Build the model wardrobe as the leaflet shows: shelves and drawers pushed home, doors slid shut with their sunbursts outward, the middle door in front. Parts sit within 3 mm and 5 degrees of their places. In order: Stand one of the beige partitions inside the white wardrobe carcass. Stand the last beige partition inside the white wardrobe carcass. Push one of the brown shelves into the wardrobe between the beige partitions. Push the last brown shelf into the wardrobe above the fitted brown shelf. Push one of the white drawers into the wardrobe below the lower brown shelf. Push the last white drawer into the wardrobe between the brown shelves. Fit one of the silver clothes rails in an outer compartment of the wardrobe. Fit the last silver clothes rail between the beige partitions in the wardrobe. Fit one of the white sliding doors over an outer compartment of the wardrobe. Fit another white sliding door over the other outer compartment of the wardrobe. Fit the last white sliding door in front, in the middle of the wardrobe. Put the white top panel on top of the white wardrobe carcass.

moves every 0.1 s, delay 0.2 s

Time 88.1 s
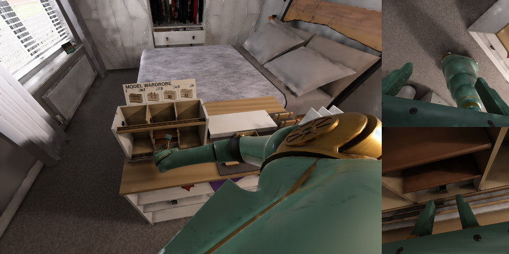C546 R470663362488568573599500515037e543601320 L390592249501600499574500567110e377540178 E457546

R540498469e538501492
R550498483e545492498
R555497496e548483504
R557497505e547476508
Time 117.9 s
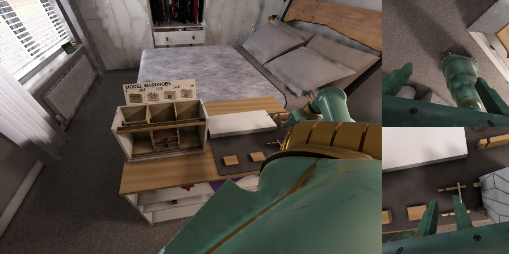C546 R621630374493594533598500519026e601590288 L390592249501600500574500567110e377540178 E457546

R504547496500501499500
R503543496
R505536494
R506529492
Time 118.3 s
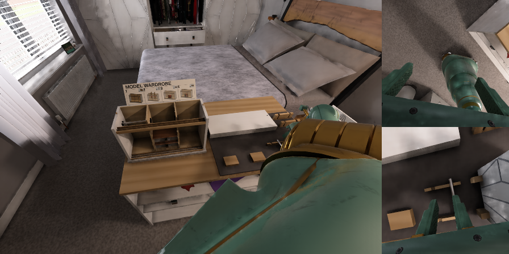C546 R626649372495594533599500515026e597594289 L390591249501600500574500567110e376540178 E457546

R508524491
R507518492
R504510496
hold
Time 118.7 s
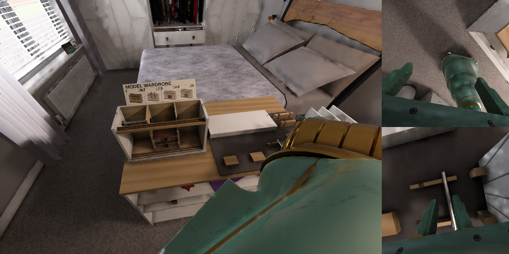C546 R629662369495594533599500515026e595595291 L390591249501600500574500567110e377540178 E457546

hold
hold
R500505499
R500511499
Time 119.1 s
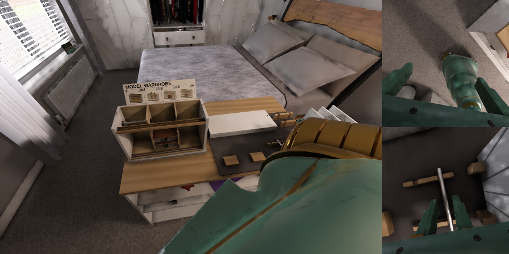C546 R630664369495594533599500515026e595595291 L390591249501600500574500567110e377540178 E457546

R499514500
R499512500
R500507500
R500502500500501500500
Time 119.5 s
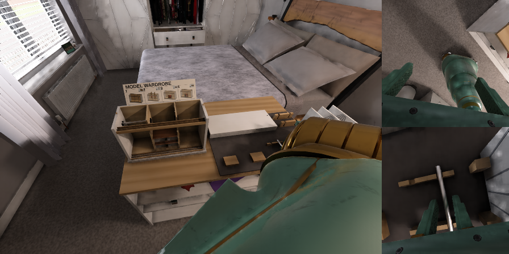C546 R630669368495594533599500515026e594596293 L390591249501600500574500567110e377540178 E457546

hold
R500500499500500500474
hold
hold
